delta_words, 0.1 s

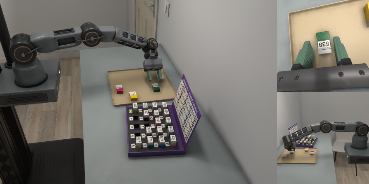R 101 743 1148, 15 68 -72, -98 0 -21, 43. Base. Camera 804, 1 59 81, 100 -2 0

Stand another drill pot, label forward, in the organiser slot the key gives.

R right 1 down 9 near 1 tipaway 0 B500500500
